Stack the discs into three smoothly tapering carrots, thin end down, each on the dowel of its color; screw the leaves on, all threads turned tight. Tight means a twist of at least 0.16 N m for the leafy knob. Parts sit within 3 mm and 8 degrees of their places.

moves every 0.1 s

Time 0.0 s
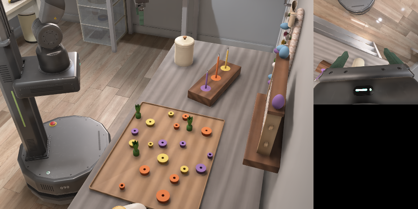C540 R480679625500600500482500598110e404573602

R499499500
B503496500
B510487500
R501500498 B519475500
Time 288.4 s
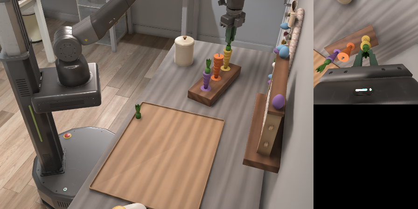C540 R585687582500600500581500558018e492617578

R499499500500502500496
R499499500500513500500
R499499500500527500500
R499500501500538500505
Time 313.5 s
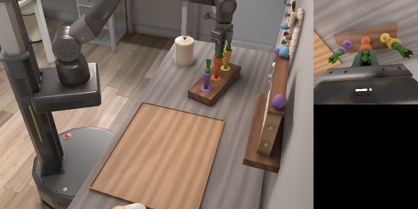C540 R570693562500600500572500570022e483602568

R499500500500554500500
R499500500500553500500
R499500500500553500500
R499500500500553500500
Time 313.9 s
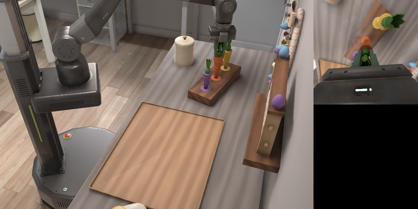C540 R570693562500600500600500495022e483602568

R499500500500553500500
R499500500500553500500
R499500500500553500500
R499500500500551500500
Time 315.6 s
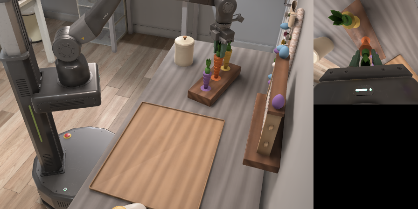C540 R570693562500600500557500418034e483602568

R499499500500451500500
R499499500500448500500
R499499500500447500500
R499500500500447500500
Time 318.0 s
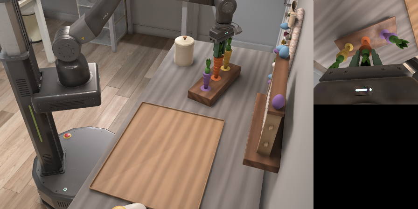C540 R570693562500600500430500429034e483602568

R499499500500447500500
R499499500500453500500
R499499500500461500500
R499499500500476500500
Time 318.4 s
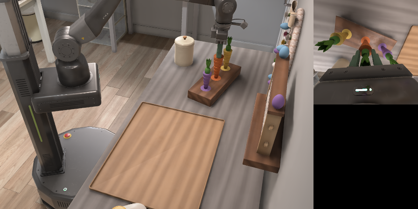C540 R570693561500600500487500401034e483602568

hold
hold
R499499500500500500466
hold
hold
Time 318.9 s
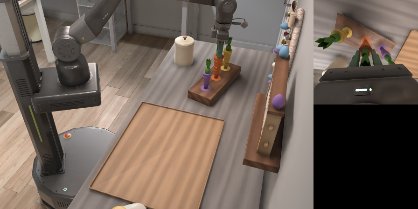C540 R570693561500600500491500400031e483603568

hold
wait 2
R499499500500501499500
R499499500500512499500
R499499500500527500500
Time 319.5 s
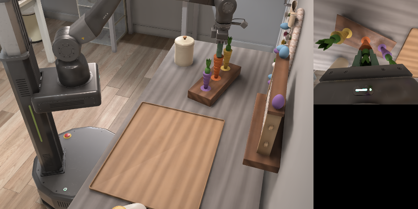C540 R570693562500600500483500401022e483602568

R499500500500540500500
R499500500500549500500
R499500500500552500500
R499500500500553500500
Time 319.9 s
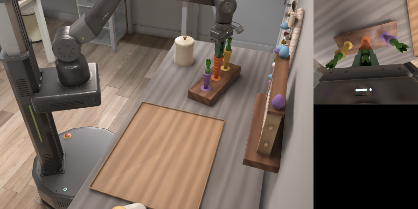C540 R570693562500600500424500435022e483602568

R499500500500553500500
R499500499500553500500
R499500499500554500500
R499500500500554500500
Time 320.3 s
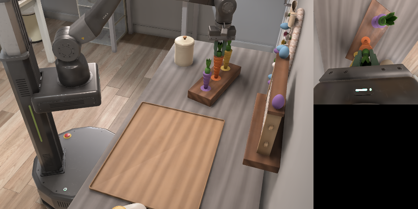C540 R570693562500600500401500512022e483602568

R499500500500553500500
R499500500500553500500
R499500500500553500500
R499500500500553500500
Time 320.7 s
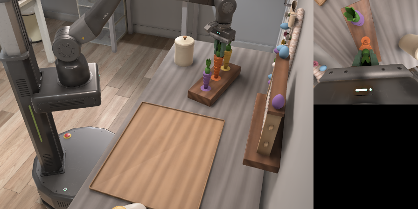C540 R570693562500600500441500581022e483602568

R499500500500553500500
R499500500500553500500
R499500500500554500500
R499500500500554500500
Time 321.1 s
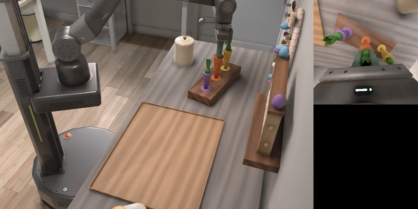C540 R570693562500600500518500598022e483602568

R499500500500553500500
R499500500500553500500
R499500500500553500500
R499500500500553500500
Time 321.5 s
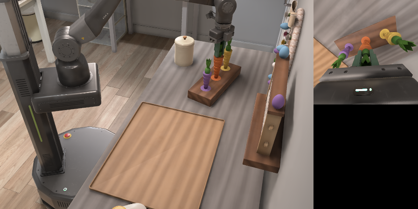C540 R570693562500600500584500554022e483602568

R499500500500553500500
R499500500500553500500
R499500500500554500500
R499500500500554500500
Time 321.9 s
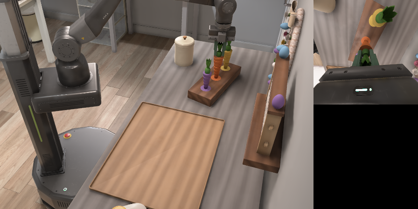C540 R570693562500600500597500475022e483603568

R499500500500553500500
R499500500500552500500
R499500500500547500500
R499500500500539500500
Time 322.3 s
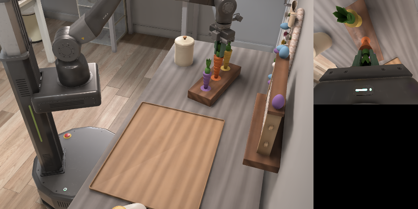C540 R570693562500600500552500414022e483603568

R499500500500524500500
R499500500500509500500
hold
hold
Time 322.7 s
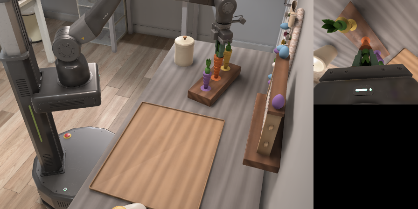C540 R570693562500600500532500405022e483603568

R499500500500500500512
hold
hold
hold
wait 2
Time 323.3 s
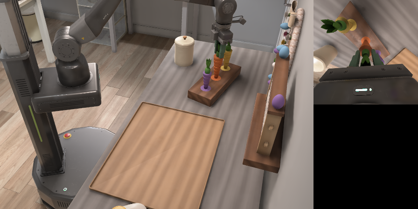C540 R570693562500600500532500405034e483603568

R499491500500497500500
R499472500500489500500
R499464500500479499500
R499478500500467499500
